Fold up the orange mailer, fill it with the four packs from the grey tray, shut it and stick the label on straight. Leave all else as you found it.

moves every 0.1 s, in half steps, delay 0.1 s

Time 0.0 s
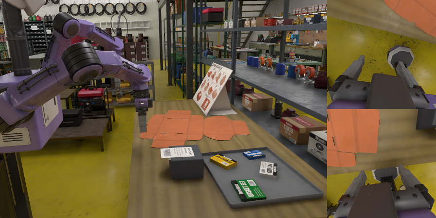C516 R474599507500600500513500401094e442522432 L432574615500600500513500401094e394493545

hold
R500494500 L500494500
R500482500e500482500 L500482500e500482500
R500466500e500466500 L500466500e500466500
R500460500e502458501 L498460499e502456501
R498468499e502466501 L498468499e502464501
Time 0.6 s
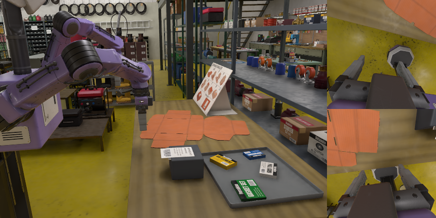C516 R474596507500600500513500401094e441519432 L432571615500600500513500401094e394490545

hold
R500494500
hold
L500498500
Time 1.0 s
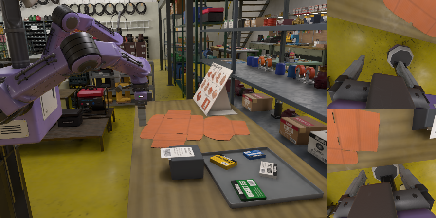C516 R474592507500600500513500401094e442515432 L432568615500600500513500401094e394486545

hold
hold
hold
R502500501
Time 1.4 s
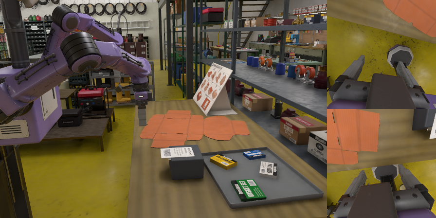C516 R474592507500600500513500401094e442515432 L432567615500600500513500401094e394486545

R505502504501500496500
R512506510503502490500
R522510519505502483500
R529514529509502476500
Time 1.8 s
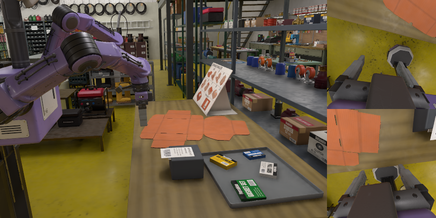C516 R475593507503600501512501401094e442515432 L432567615500600500513500401094e394486545

R534514541513502468500e507512506
R537514552521502464500
R537510567527500462500
R534504585534498462500
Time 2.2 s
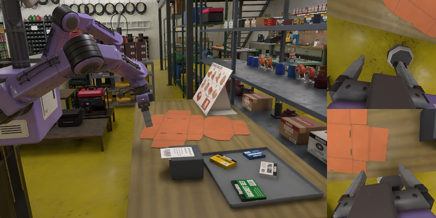C516 R481595515521597509512507401094e443517434 L432567615500600500513500401094e394486545

R523496600542494462500
R511490615550492464500
R495484619558488471500
R479480617564486481500e512528503
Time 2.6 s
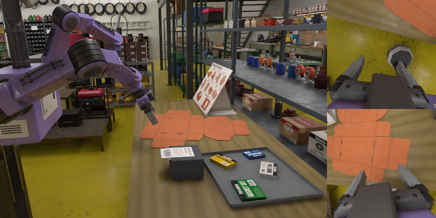C516 R485595532541585532518527405094e444520437 L432567615500600500513500401094e394486545

R468478605565484491500e511528497
R457480592564484502500e512530495
R450484575563482514500e512530489
R441488560558480523500e511530482
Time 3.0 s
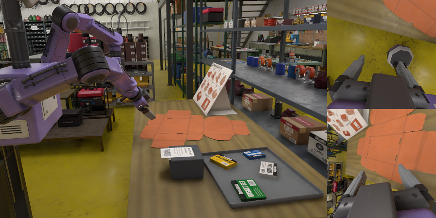C516 R480592549541565564527558423094e446524437 L432567615500600500513500401094e394486545

R433488545553474532500e510526480
R424482533546468536500e508522479
R417472520537462538500
R416460509525456538500e500502477
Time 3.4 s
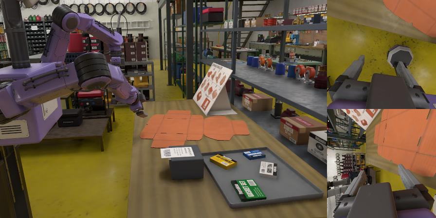C516 R468589557519547586524583449094e447528435 L432567615500600500513500401094e394486545

R419454494513452535500e497490480
R424460476497452532500e493480481
R433476456482454528500e493482479
R447492437466458524500e491478481
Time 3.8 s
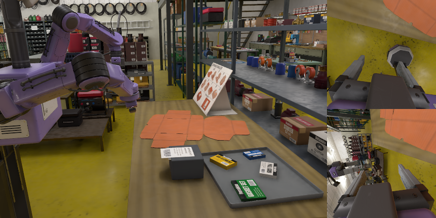C516 R455582556486542590518590460094e447528431 L432567615500600500513500401094e394486545

R465512419453464518500e491480481
R483524406443474511500e490480483
R505532395436484505500e490480483
R523534388432494497500e492480485
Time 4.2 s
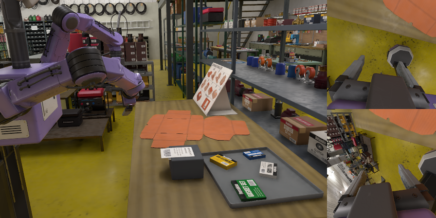C516 R449584543465561571519579441094e446524428 L432567615500600500513500401094e394486545

R541532385430502490500e492482485
R556528385430510484500e491484487
R565520388433516481500e491484489
R572512394440522477500e492484491
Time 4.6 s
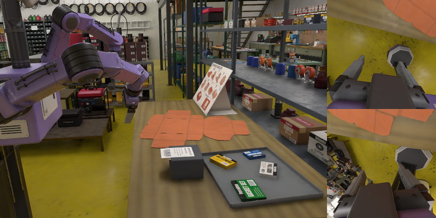C516 R455590524469586541521549415094e444521425 L432567615500600500513500401094e394486545

R574504400447524475500e492486491
R571496410453524474500e494488492
R564490421460524474500e493490494
R556488435465522478500e495492496
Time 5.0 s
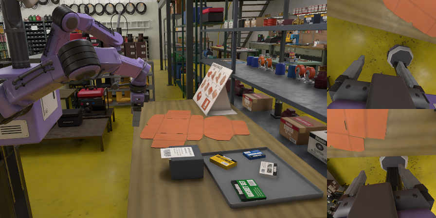C516 R467590507486598516513518403094e443519423 L432567615500600500513500401094e394486545

R546486447472518480500e497494497
R536488460482514484500e497494497
R524490474489508488500e497496495
R512496487493504494500
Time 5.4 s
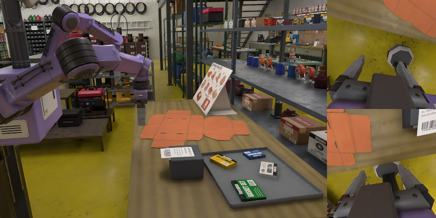C516 R475588498498600502504502400094e442518422 L432567615500600500513500401094e394486545

hold
hold
hold
hold
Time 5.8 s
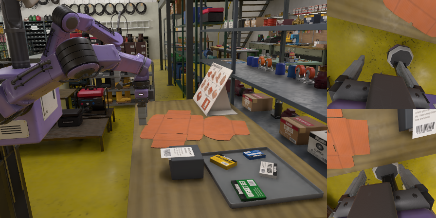C516 R476588497500600500503500400094e442518422 L432567615500600500513500401094e394486545

L499506496499502504500
L499518487495506509500e506500510
L498536477491512518500e510502522
R500500500 L496552463485518525500e514504533
L492564454482524534500e519506543
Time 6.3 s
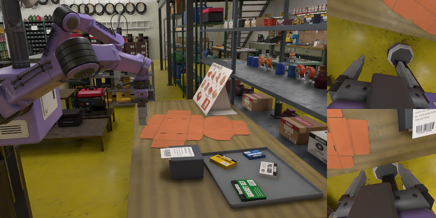C516 R476588497500600500503500400094e442518422 L432570614495600498510498401094e395486546

L491572443478530542500e525510553
L489576435477536545500e528514564
L489576430476544547500e530520571
L491570429476550547500e530524579
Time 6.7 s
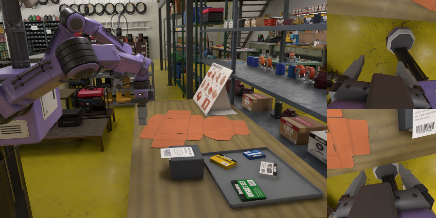C516 R476588497500600500503500400094e442518422 L430582605472595489495487401094e399488555

L495564428479556544500e530530583
L507554431481560536500e527536589
L520544437484562527500e522542591
L539534444487562517500e519548595
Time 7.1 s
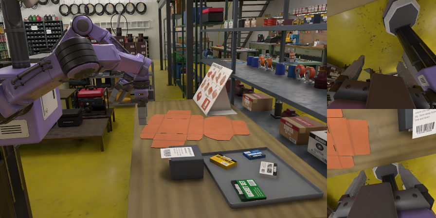C516 R476588497500600500503500400094e442518422 L429594592444582491470470409094e404493569

L555522451491560504500e513554595
L572512460496554491500e506558595
L585504464500538477500e500562594
L591502466506514464500e497568593
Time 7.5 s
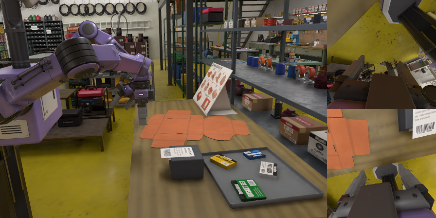C516 R476588497500600500503500400094e442518422 L438598584439578508443462427094e407501585

L590500467510486457500e491574591
L588496475510462451500e483578589
L585488487508444448500e476578583
L579480502506436450500e469574574
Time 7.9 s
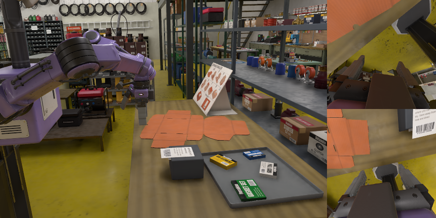C516 R476588497500600500503500400094e442518422 L453598578457590512436480425094e406514600

L572472518503432453500e465568565
L564468533502432457500e463560556
L553466542500436463500e464550546
L543468546501442469500e467540536
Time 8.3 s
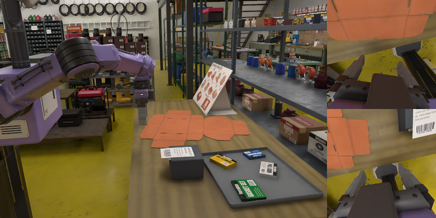C516 R476588497500600500503500400094e442518422 L466594580481598503466497406094e401525611

L531472544499450475500e471534529
L523476538499462481500e478524521
L513484527499474487500e484518514
L506492514
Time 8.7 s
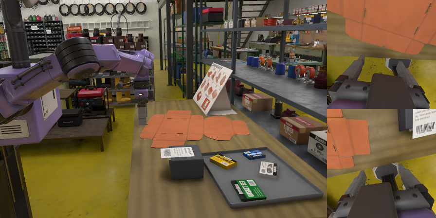C516 R476588497500600500503500400094e442518422 L472589588497600500497500400094e395531617

L503496505
hold
hold
hold
hold
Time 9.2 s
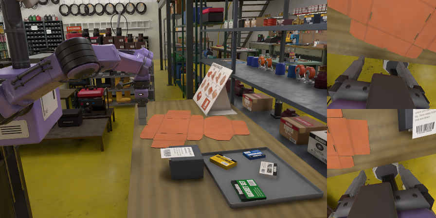C516 R476588497500600500503500400094e442518422 L473588590500600500503500400094e394533618

B500500503
B500500511
B500500522
B500500532
R499498504 L499500504 B500500541
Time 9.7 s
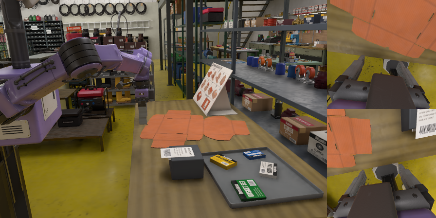C516 R476588501500600500506500400094e444518425 L470588593500600500506500400094e390533619

B500500550
L498500501 B500500558
L498500501 B500500564
R498500501 B500500570
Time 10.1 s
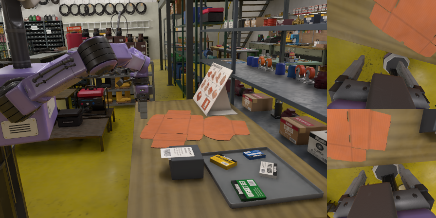C516 R473588519500600500520500402094e453518439 L455588609500600500520500402094e372533623

B500500575
B500500578
B500500580
L498500499 B500500581
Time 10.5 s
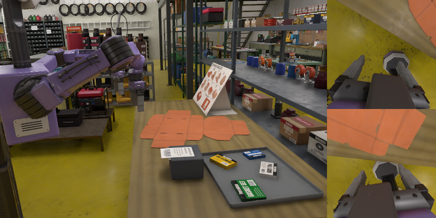C516 R464588544500600500541500409094e462518462 L426588629500600500541500409094e342533624

B500500581
B500500580
B500500577
B500500572
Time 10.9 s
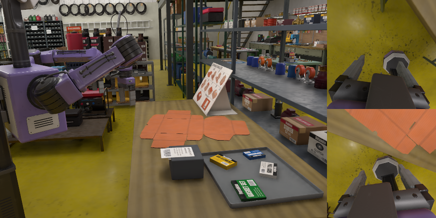C516 R448588570500600500562500421094e466518489 L391588642500600500562500421094e311533618

L501498498 B500500567
B500500560
B500500553
B500500544
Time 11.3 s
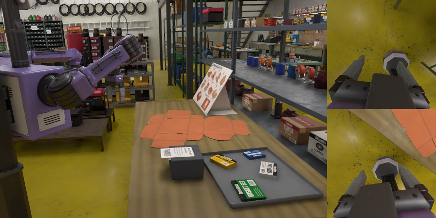C516 R430588587500600500576500435094e464518512 L360588647500600500576500435094e286533607

L502500499 B500500535
R502500499 B500500525
L504500499 B500500516
R504500499 B501500507
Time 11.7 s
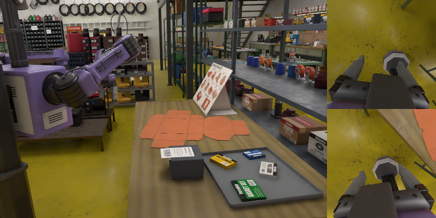C516 R419588595500600500583500444094e461518524 L343588647500600500583500444094e274533599

L504498501 B507500501
B519500499
B532500499
L504506507 B544500500
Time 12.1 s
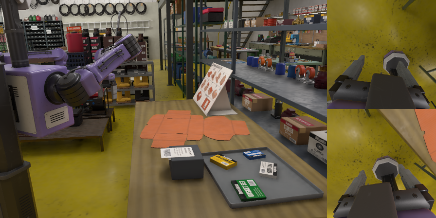C516 R420587598500600501584500445094e463518528 L342587649500600500584500445094e274533601

B553500500
R501502502 B560500500
B563500500
B565500501
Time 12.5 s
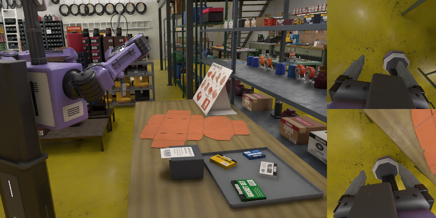C516 R430588618500600500584500445094e473518548 L353588669500600500584500445094e284533620

B563500501
B559500501
B552500500
B543500500
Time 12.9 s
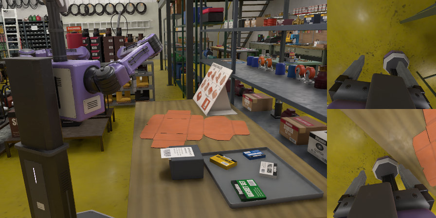C516 R442588643500600500584500445094e485518572 L365588693500600499584500445094e297533644

B531500500
B518500500
B507500499
B501500494
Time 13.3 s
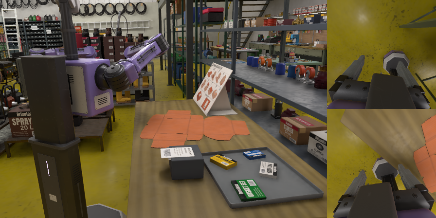C516 R449588656500600500584500445094e491518584 L372589706500600499584500445094e303533657

B499500486
B499500476
R504502501 L506500502 B500500468
B500500459
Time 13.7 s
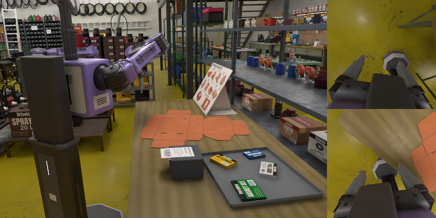C516 R452588653500600500582500442094e493518580 L377588706500600500582500442094e307533660

R502500499 B500500452
B500500445
R503498497 B500500439
R502500499 L502500499 B500500432
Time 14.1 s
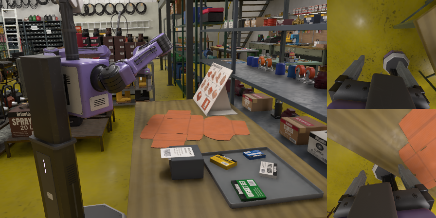C516 R466588642500600500573500432094e496518565 L399588705500600500573500431094e323532669

B500500427
R501500498 L502500499 B500500424
B500500421
B500500418
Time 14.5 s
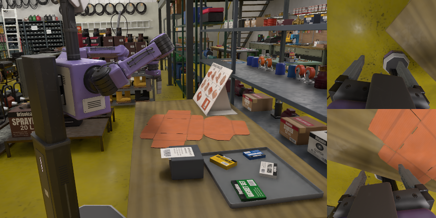C516 R484588622500600500557500418094e496518541 L432588698500600500557500418094e350532679

B500500416
B500500417
L501498498 B500500418
B500500419
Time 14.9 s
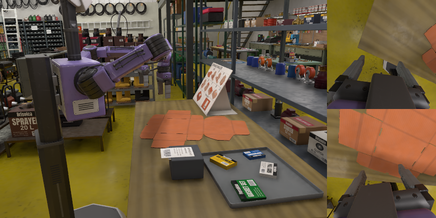C516 R498588595500600500535500406094e490518513 L466588682500600500535500406094e383532683

B500500421
B500500425
B500500430
B500500435
